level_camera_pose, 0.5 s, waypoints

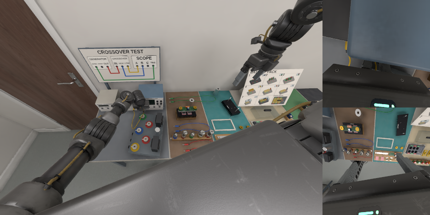R 394 335 390, 0 100 0, 94 0 34, 110. L -143 711 480, 0 97 25, 100 -1 4, 18. Base. Camera 1620, 0 82 57, 100 0 0
R599584347500600500594500534110 L464678370500597525600499504018 B500500500

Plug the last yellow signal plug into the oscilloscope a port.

R598584348 L464678368499597523600500504000
